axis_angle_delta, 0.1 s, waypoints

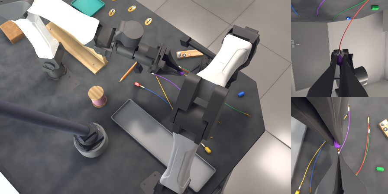R 342 -75 119, -29 41 -87, 84 55 -2, 2. L 323 -45 120, 50 -80 -32, 86 45 24, 11. Camera -44 -473 1073, 22 40 -89, 77 -64 -9

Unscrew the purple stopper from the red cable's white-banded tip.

right position: 0.0 0.0 0.0; rotation: -0.12 0.62 0.77 0.4; gripper: 0.0
left position: -0.1 0.1 0.0; rotation: -0.50 0.80 0.34 38.4; gripper: 0.8
